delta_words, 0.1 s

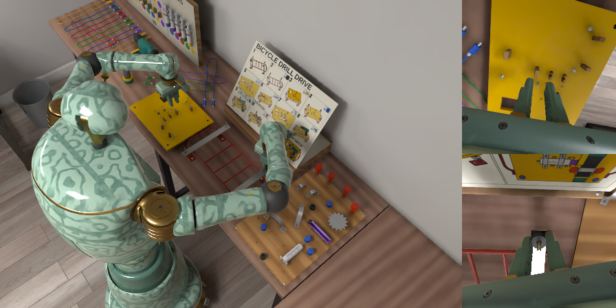R 140 1278 812, 0 100 -1, 81 -1 -59, 21. L -240 1239 1106, 0 100 0, -78 0 -63, 18. Base. Camera 1349, 0 83 56, 100 0 0

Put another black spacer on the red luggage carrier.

R down 5 close 9 L right 0 B500500500
